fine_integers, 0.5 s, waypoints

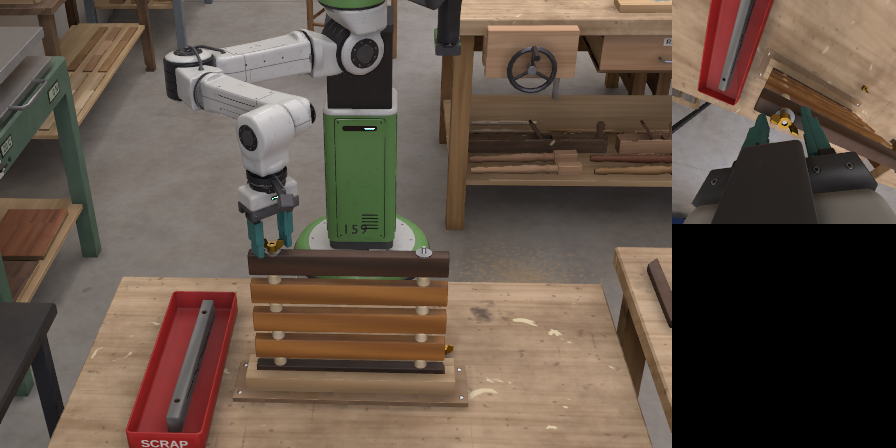R 831 -126 1070, -1 0 -100, -62 78 0, 47. Base. Camera 2206 87 1967, -85 -6 -53, -6 100 -2
83111,-12640,106989,10281,-29616,-6,4684,0,0,0

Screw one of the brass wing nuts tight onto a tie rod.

83133,-12616,107060,10202,-29642,7,23,25,-54,-2
